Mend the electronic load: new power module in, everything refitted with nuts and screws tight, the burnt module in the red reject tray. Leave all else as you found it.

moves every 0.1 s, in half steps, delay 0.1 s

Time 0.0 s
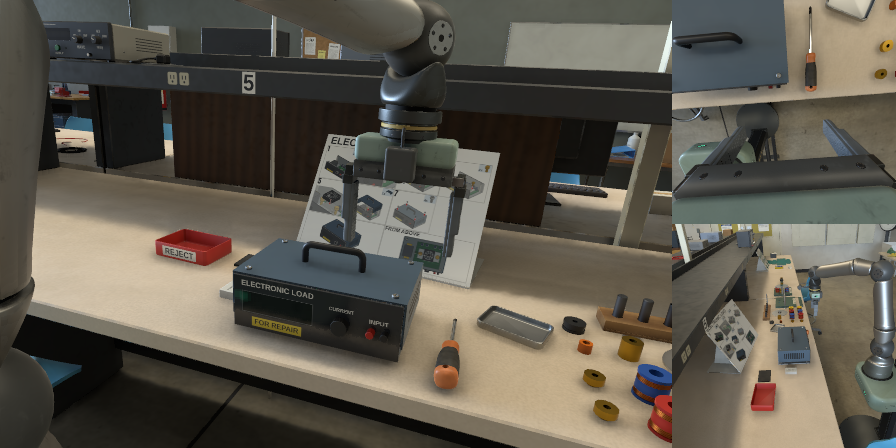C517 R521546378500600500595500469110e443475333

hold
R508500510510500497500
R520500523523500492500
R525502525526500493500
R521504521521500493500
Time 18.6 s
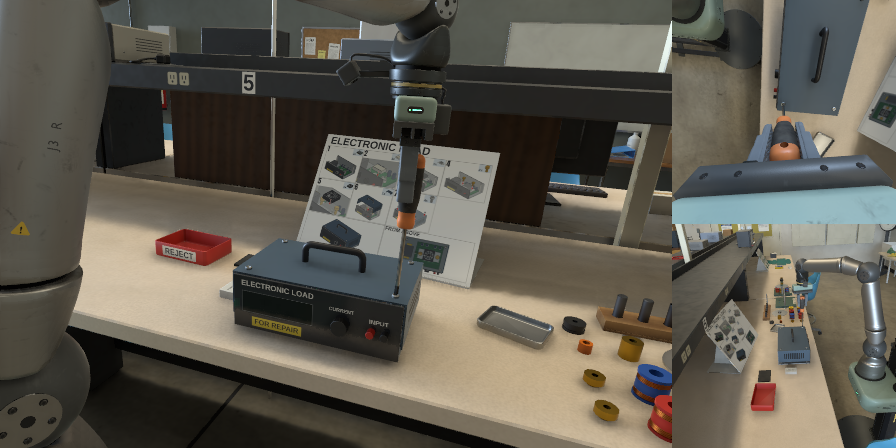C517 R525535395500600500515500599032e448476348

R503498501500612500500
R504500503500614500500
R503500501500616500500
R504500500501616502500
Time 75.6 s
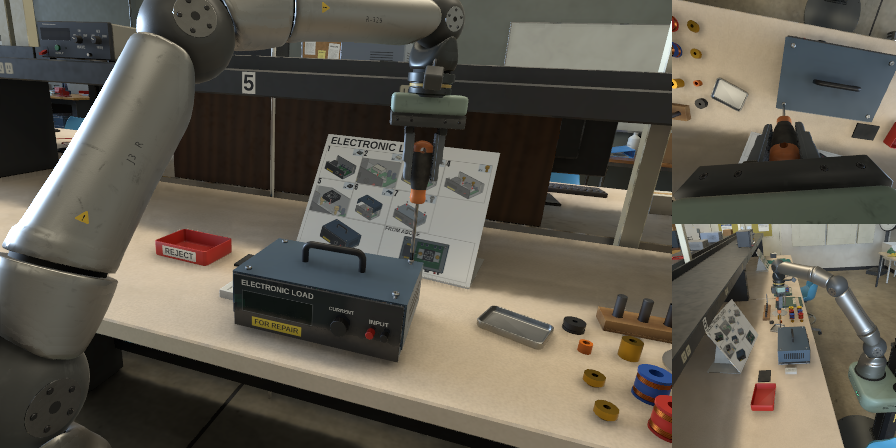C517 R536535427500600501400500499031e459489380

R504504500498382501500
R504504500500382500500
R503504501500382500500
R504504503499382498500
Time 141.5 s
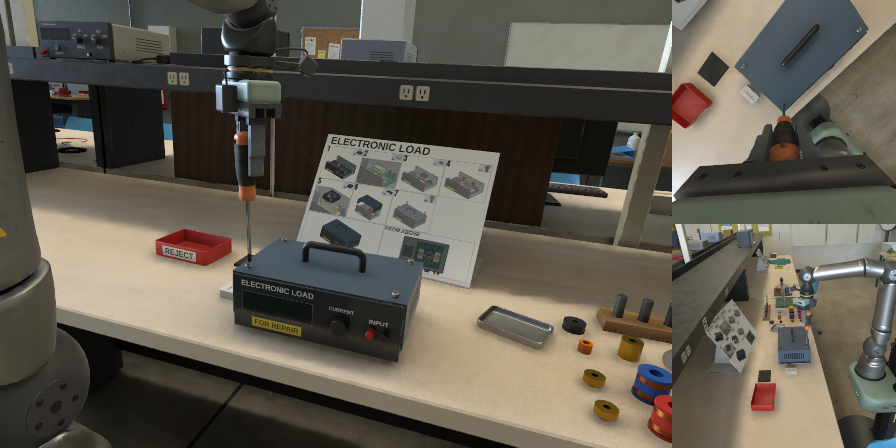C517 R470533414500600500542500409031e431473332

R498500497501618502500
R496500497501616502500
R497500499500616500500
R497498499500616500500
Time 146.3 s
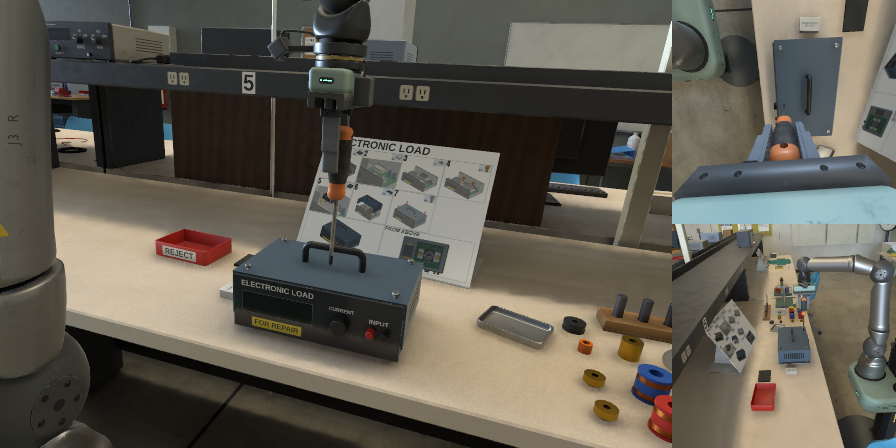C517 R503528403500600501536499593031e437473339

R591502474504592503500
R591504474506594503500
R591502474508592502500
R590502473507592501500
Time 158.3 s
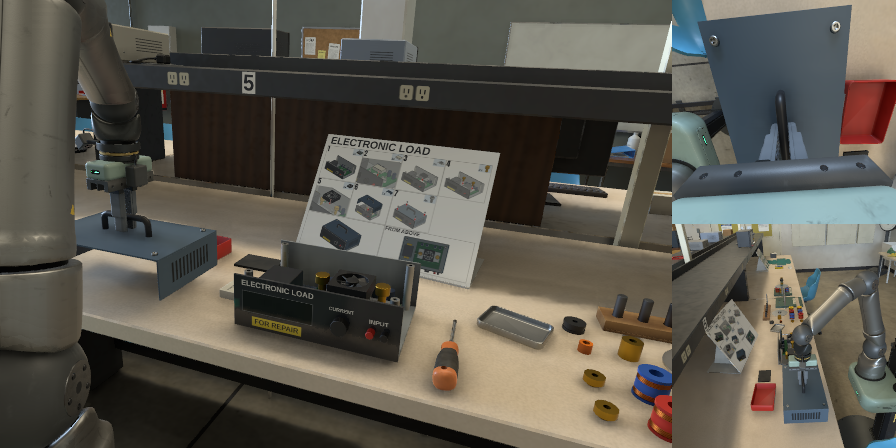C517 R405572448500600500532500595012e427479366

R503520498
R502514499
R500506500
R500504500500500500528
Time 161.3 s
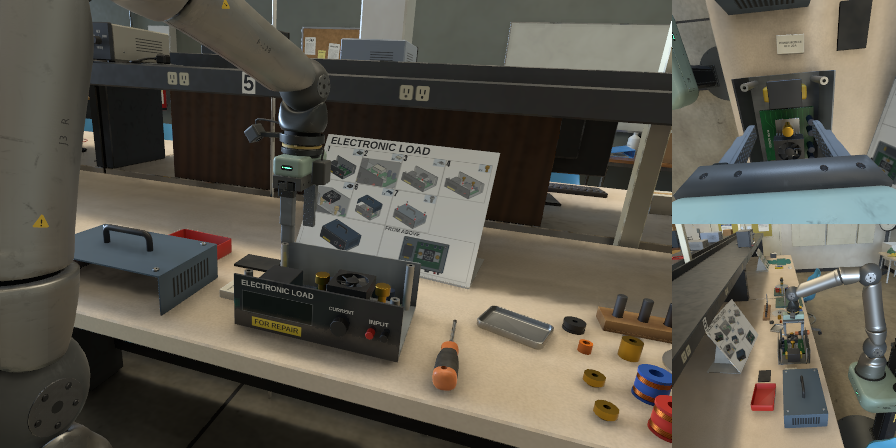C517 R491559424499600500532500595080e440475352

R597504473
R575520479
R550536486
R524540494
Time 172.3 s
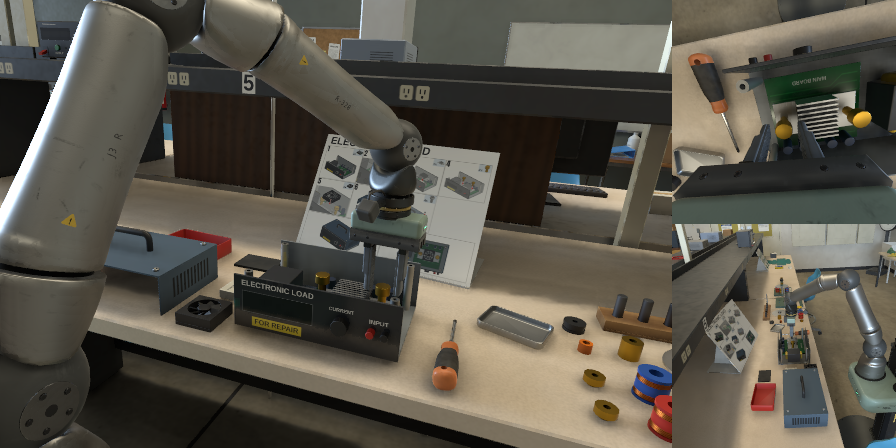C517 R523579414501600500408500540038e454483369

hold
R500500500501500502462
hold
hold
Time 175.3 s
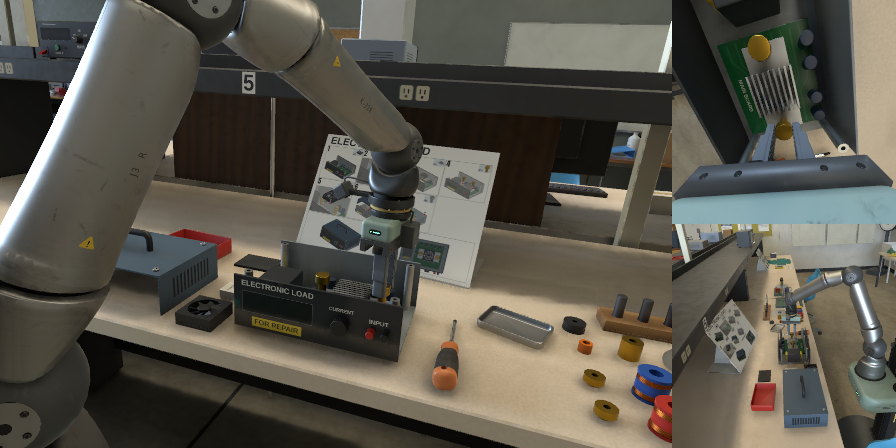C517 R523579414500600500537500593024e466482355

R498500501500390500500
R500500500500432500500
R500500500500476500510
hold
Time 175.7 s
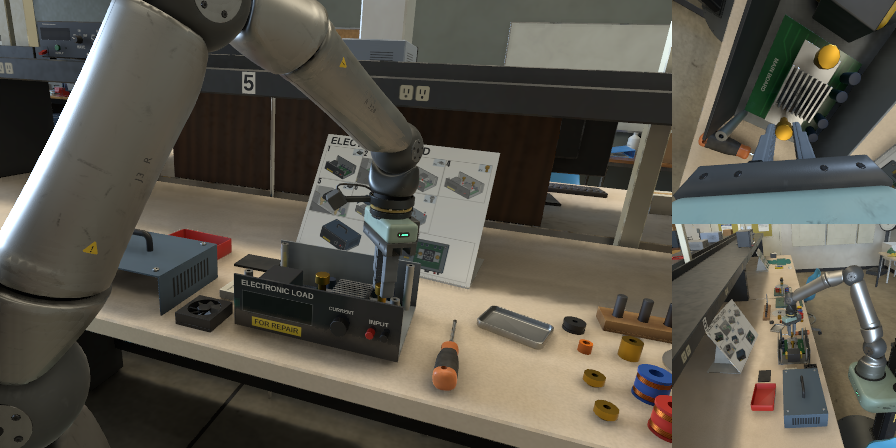C517 R523579414500600500474500597026e468483353

hold
R500500500
R500500500500510500500
R500500500500550500500
R500500500500594500500
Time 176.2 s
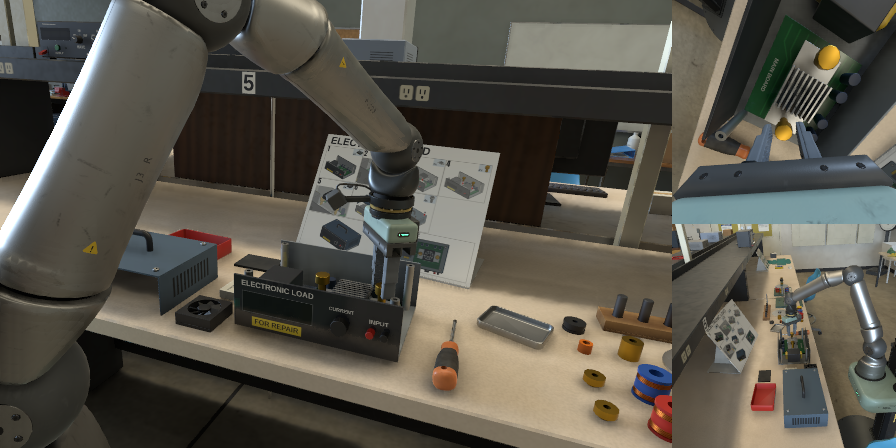C517 R523579414500600500476500597034e468483353

R498500501500614500500
R500500500500618500500
R500500500500618500500
R500500500500618500500
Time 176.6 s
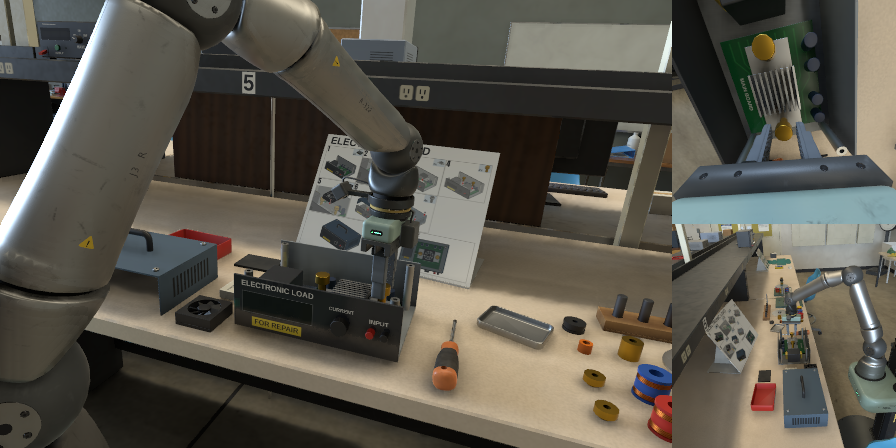C517 R523579414500600500553500585034e466482356

R500500500500616500500
R500500500500618500500
R500500500500618500500
R500500500500616500500
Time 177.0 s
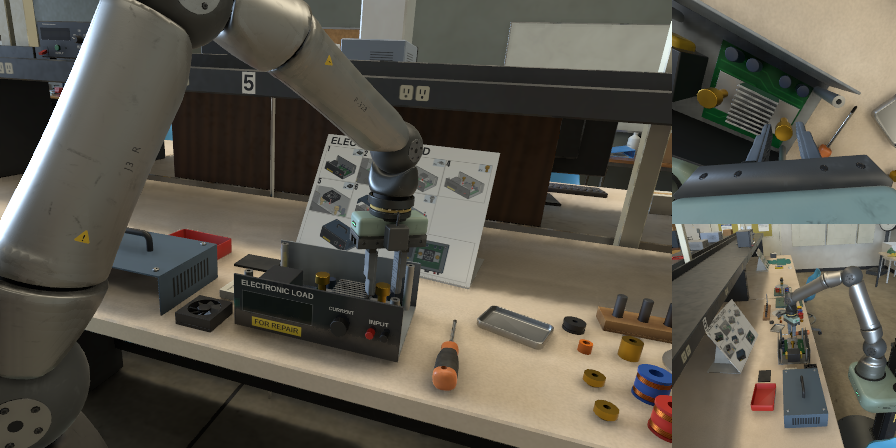C517 R523579414500600500599500512034e463482359

R500500500500618500500e495500507
R500500500500618500500
R500500500500618500500
R500500500500618500500
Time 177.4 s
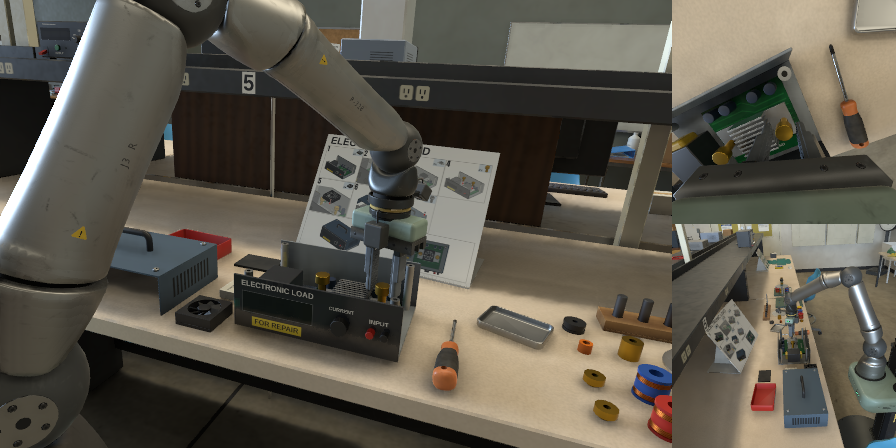C517 R523579414500600500571500430034e461482361

R500500500500618500500
R500500500500618500500
R500500500500616500500
R500500500502616499500
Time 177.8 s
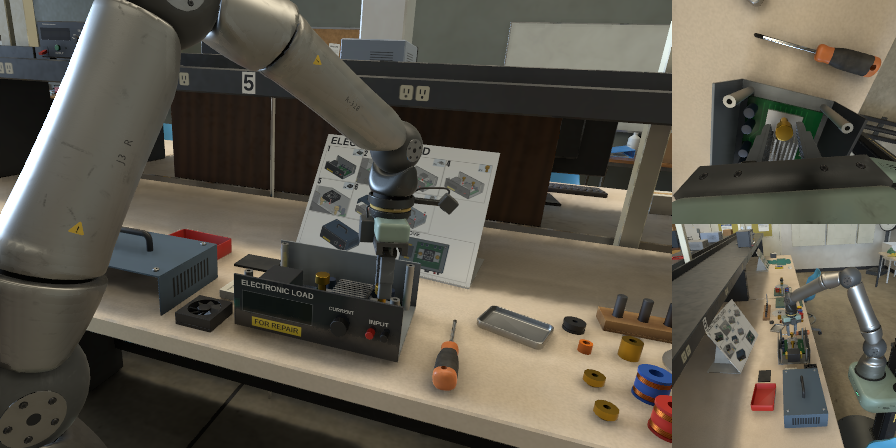C517 R523579414500600500489500401034e459482364

R500500500502618499500
R500500500500618500500
R500500500500618500500
R500500500500618500500
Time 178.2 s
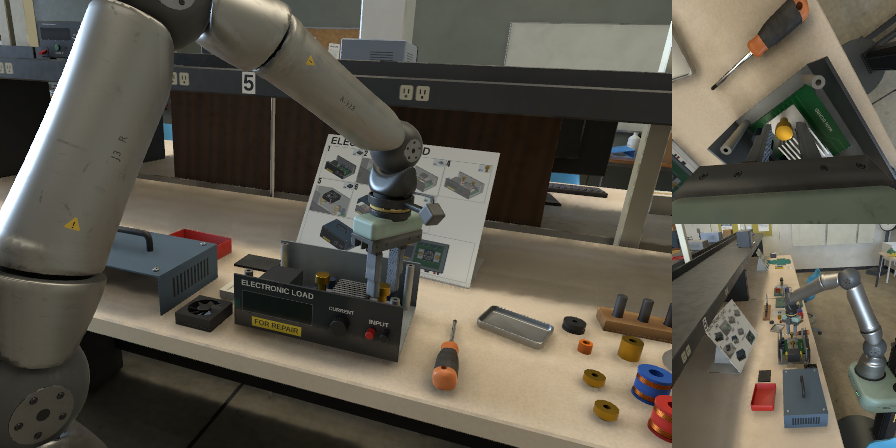C517 R523579414500600500416500446034e457482367

R500500500500616500500
R500500500500608500500
R500500500500568500500
R500500500500524500466
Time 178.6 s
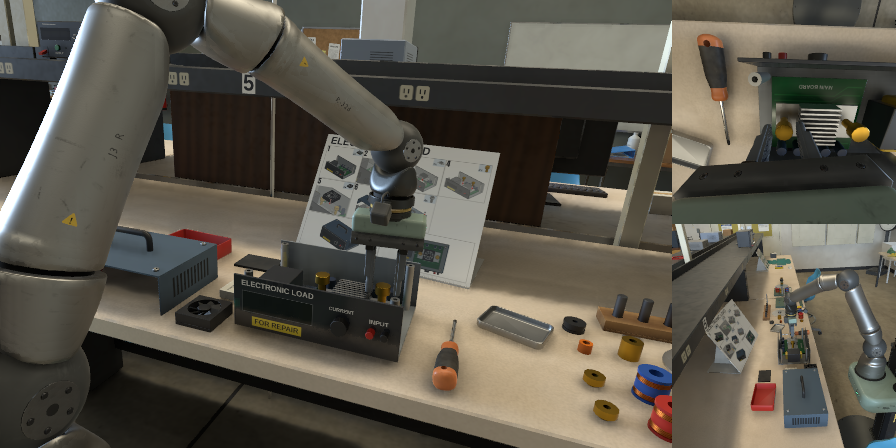C517 R523579414500600500404500529034e454483370

hold
hold
hold
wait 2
R500500500499450498500
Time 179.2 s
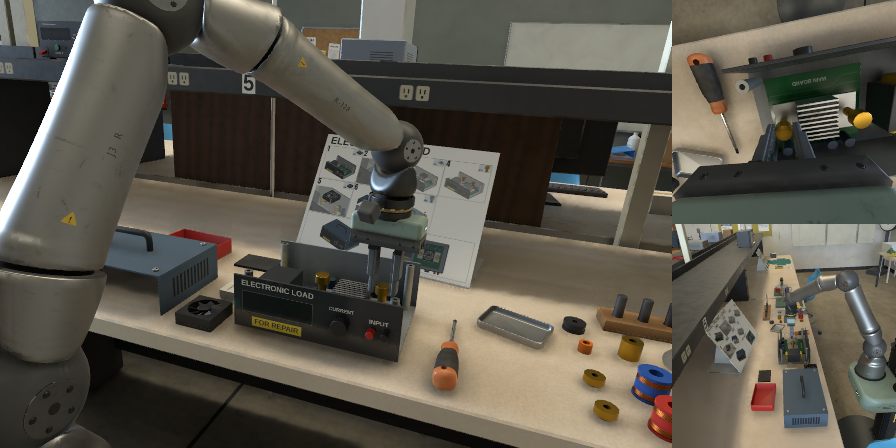C517 R523579414500600500408500539024e454483370

R500500500499400498500
R500500500500384500500
R500500500500382500500
R500500500500382500500
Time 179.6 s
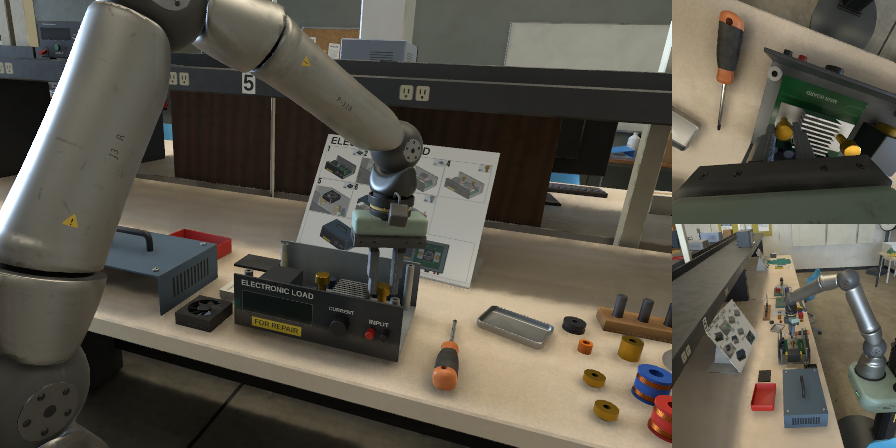C517 R523579414500600500402500481024e455483368

R500500500500384500500
R500500500500384500500
R500500500500382500500
R500500500500382500500e515498482
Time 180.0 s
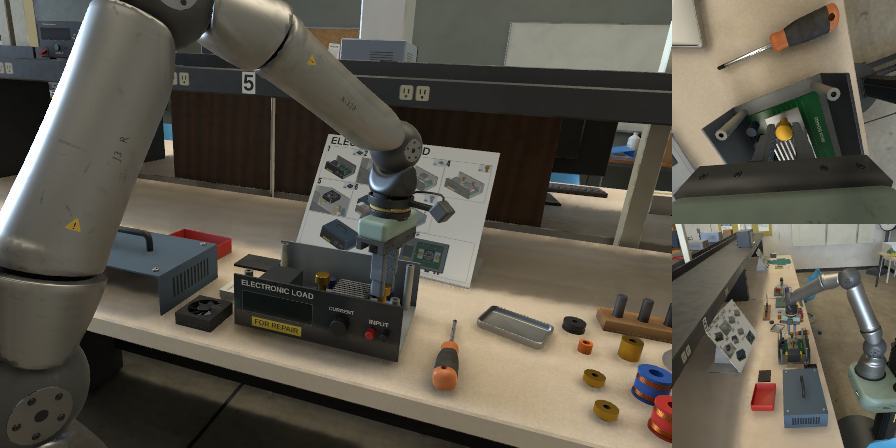C517 R523579414500600500453500412024e458482365

R500500500500382500500
R500500500500382500500
R500500500500382500500
R500500500500382500500
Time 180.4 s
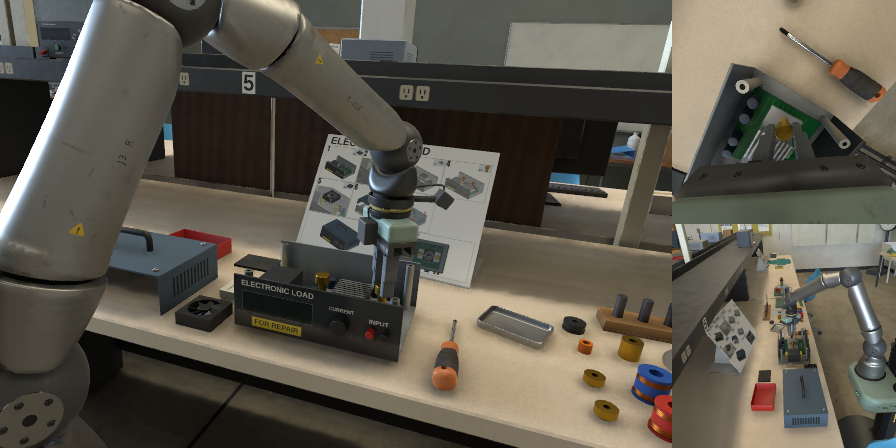C517 R523579414500600500540500408024e460482362

R500500500500382500500
R501500502499382498500
R501500502499382498500
R501500502499382498500
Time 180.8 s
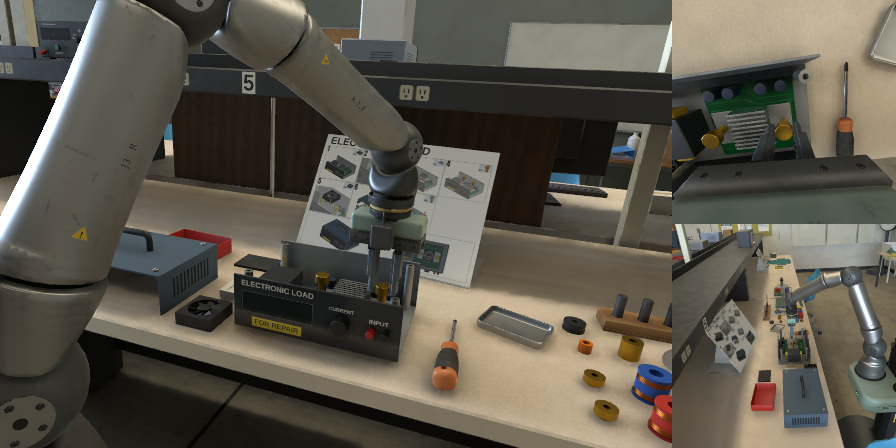C517 R523579414500600500597500474024e462482359

R500500500499382498500
R500500500499382498500
R500500500500382500500
R500500500500382500500
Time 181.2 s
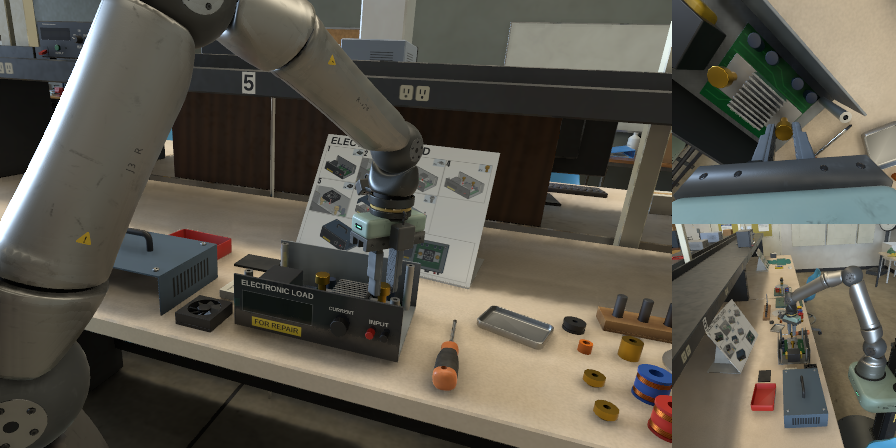C517 R523579414500600500581500559024e465482357

R500500500500382500500
R500500500500384500500
R500500500500392500500
R500500500500432500500
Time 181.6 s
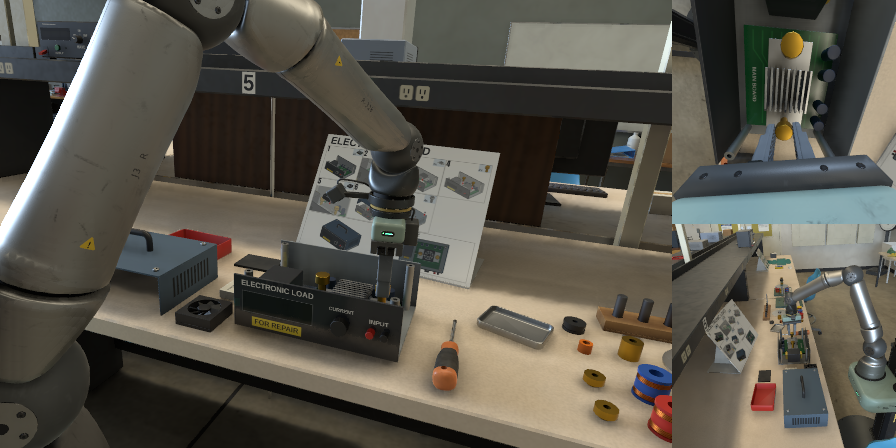C517 R523579414500600500504500600024e467482354

R500500500500476500510
hold
hold
hold
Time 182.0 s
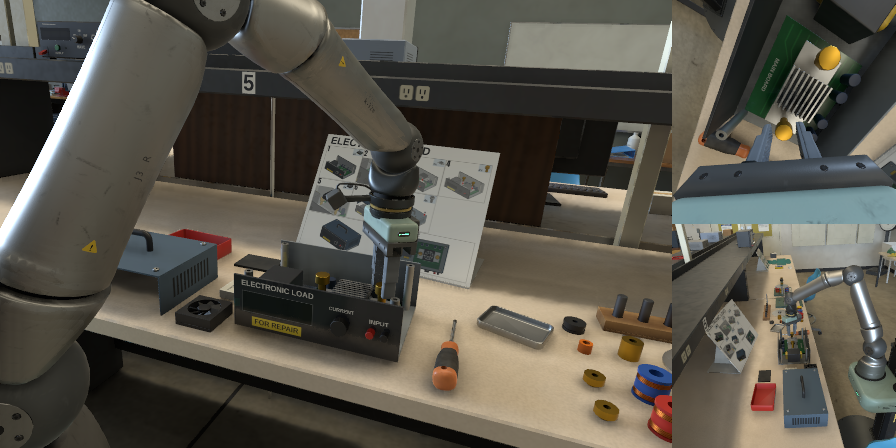C517 R523579414500600500474500597034e468482353

R500500500500508500500
R500500500500550500500
R500500500500594500500
R498500501500614500500e490500508
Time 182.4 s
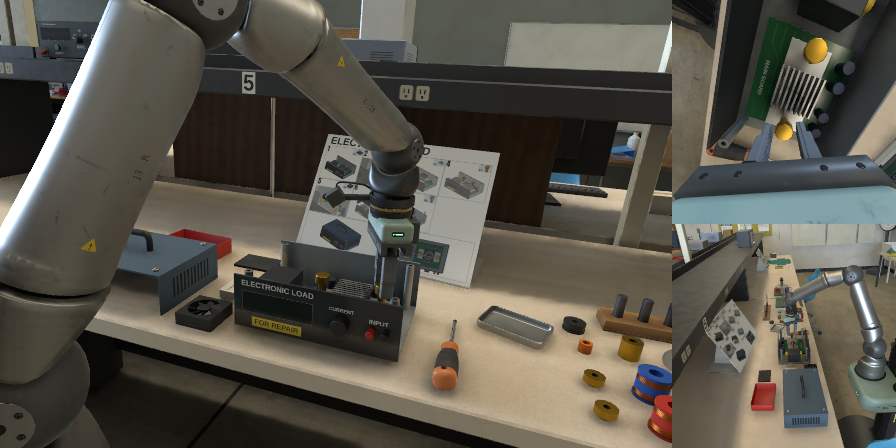C517 R523579414500600500500500600034e468482354

R500500500500618500500
R500498500500618500500
R498498501500618500500
R500500500500618500500
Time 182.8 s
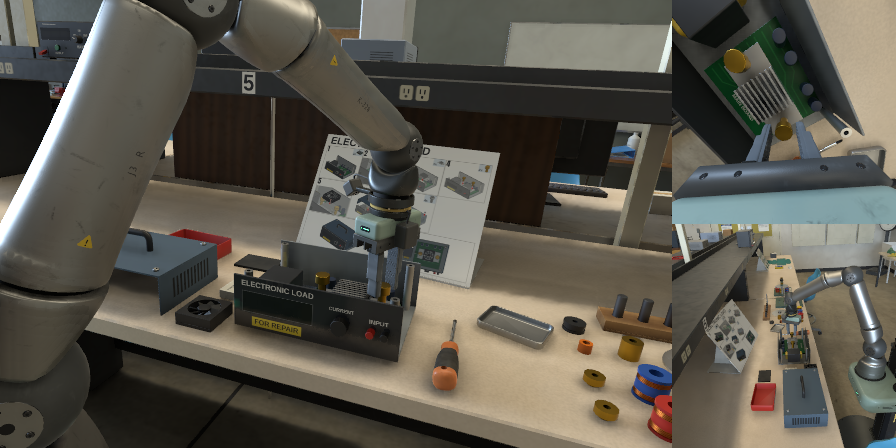C517 R523579414500600500578500563034e465482356

R502502499500618500500
R500500500500618500500
R500500500500618500500
R500500500500616500500
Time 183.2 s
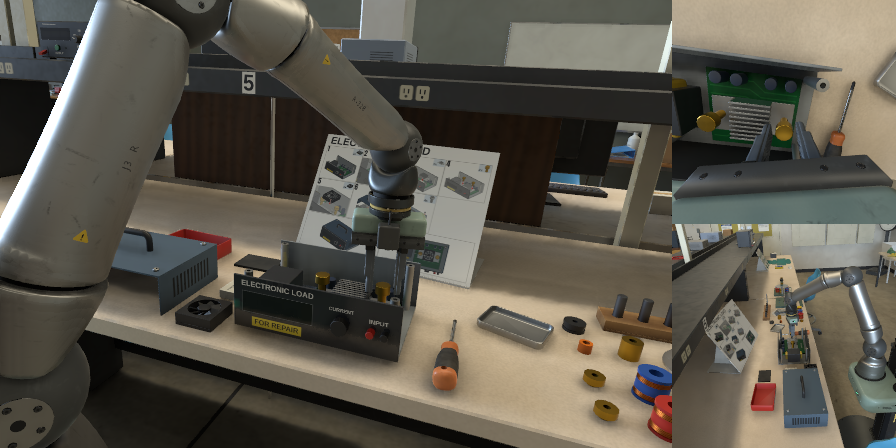C517 R523579414500600500598500478034e463482359

R500500500500616500500
R500500500500618500500
R500500500500618500500
R500500500500618500500
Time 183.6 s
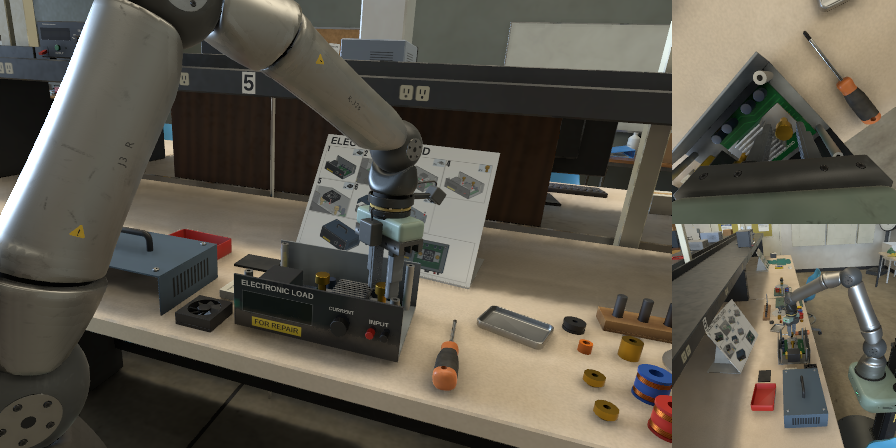C517 R523579414500600500544500410034e460482361

R500500500500618500500
R500500500500618500500
R500500500502616499500
R500500500502616499500
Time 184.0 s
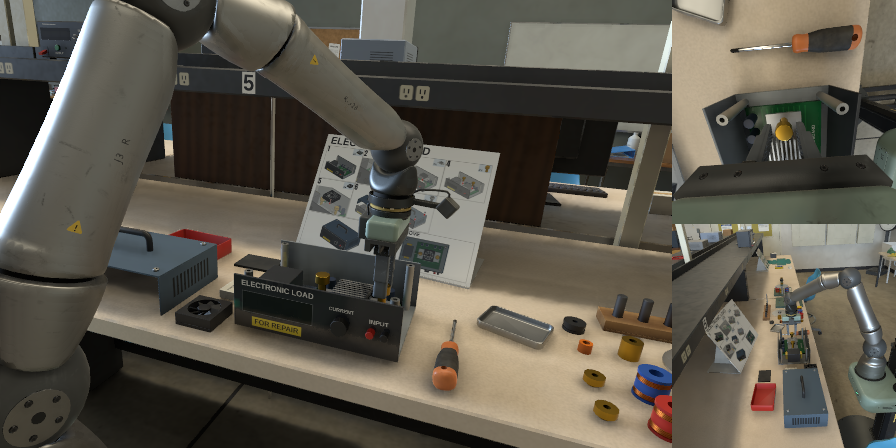C517 R523579414500600500457500410034e458482364

R500500500500618500500
R500500500500618500500
R500500500500618500500e493500508
R500500500500618500500
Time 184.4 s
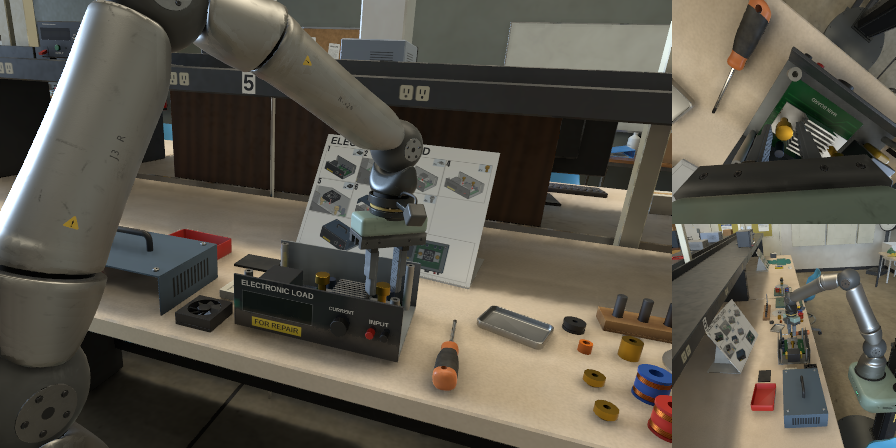C517 R523579414500600500403500477034e455482367

R500500500500608500500
R498500501500568500500
R500500500499524498466
hold
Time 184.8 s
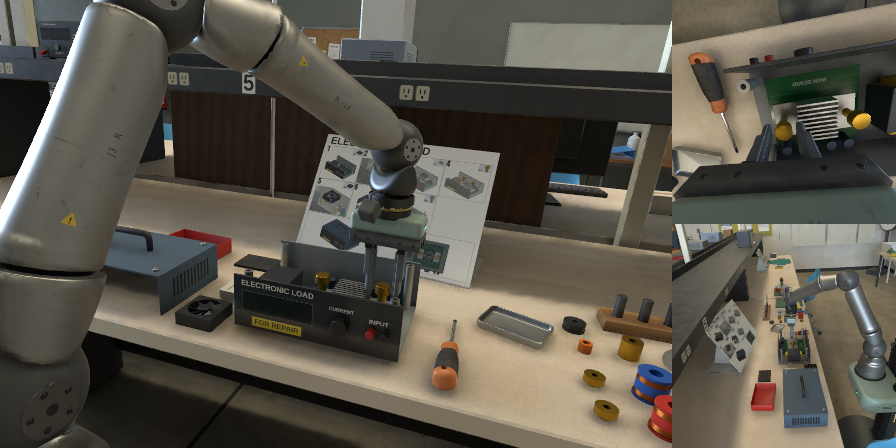C517 R523579414500600500408500540034e454483370

hold
hold
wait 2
R500500500500450500500
R500500500500400500500
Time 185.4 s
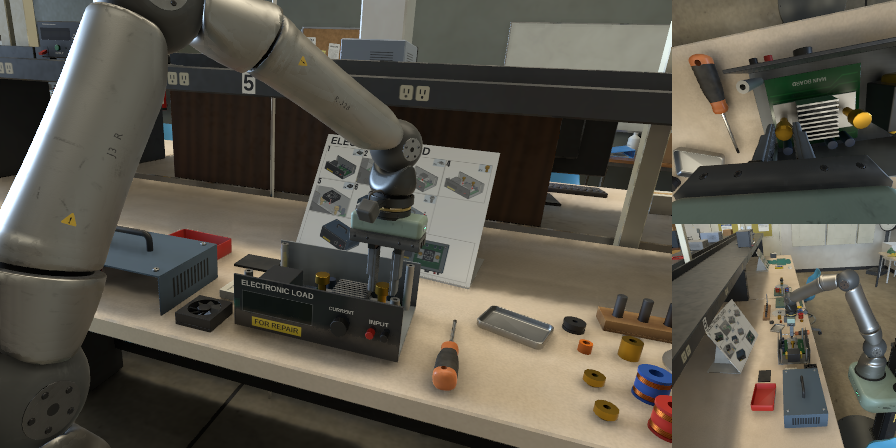C517 R523579414500600499406501535024e454483370

R500500500500384500500
R500500500500382500500
R500500500500382500500
R500500500500384500500
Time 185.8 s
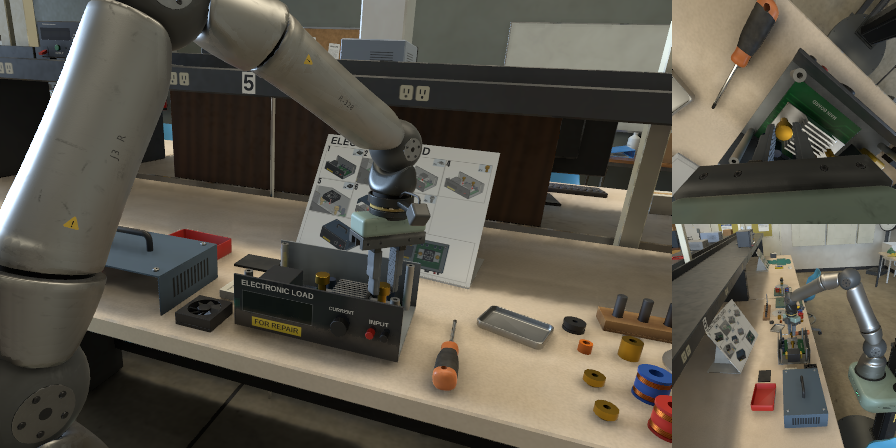C517 R523579414501600500413500450024e456482367

R500500500498382501500
R500500500498382501500
R500500500498382501500
R500500500498382501500
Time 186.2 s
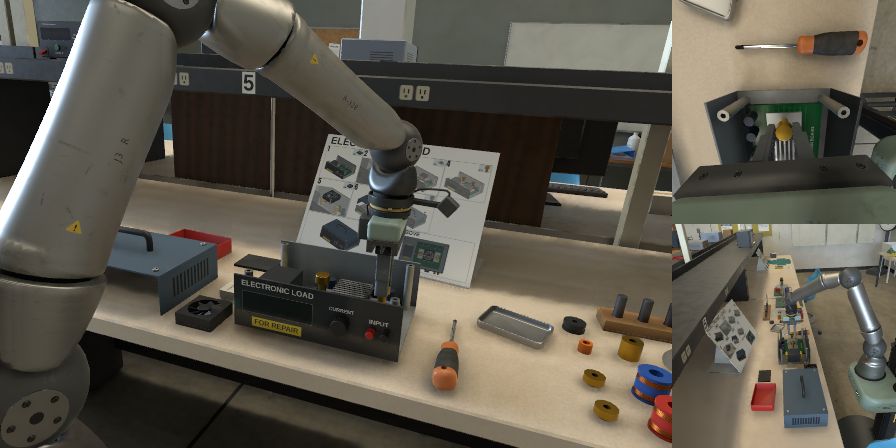C517 R523579414501600500485500401024e458482364

R500500500498382501500
R500500500498382501500
R500500500497382499500
R500500500499382498500
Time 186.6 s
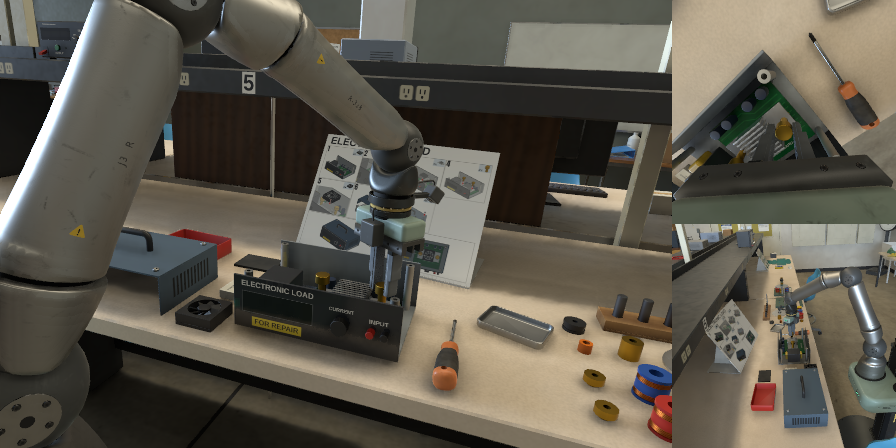C517 R523579414500600500568500426024e461482361

R500500500499382498500
R500500500499382498500
R500500500499382498500
R500500500499382498500
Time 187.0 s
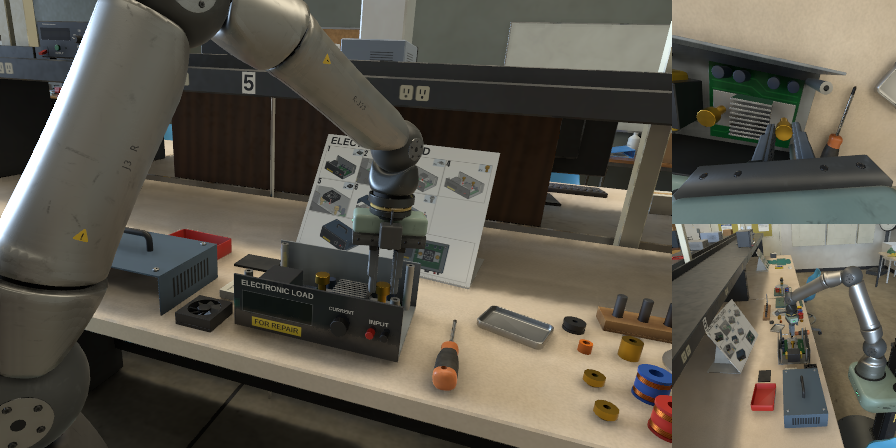C517 R523579414500600500600500507024e463482359

R500500500499382498500e516502484
R500500500500384500500
R500500500500384500500
R500500500500382500500
